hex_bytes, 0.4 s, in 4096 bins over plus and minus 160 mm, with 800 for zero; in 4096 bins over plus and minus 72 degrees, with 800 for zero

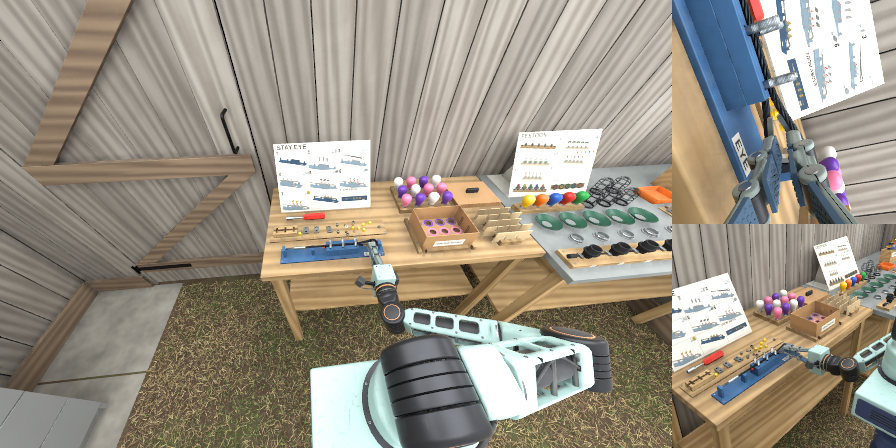R 136 676 514, -9 15 98, 1 -99 16, 9. Base. Camera 725, 0 73 69, 100 0 0

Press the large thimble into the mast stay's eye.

7FE8018BA800800800EE27FB7FF800
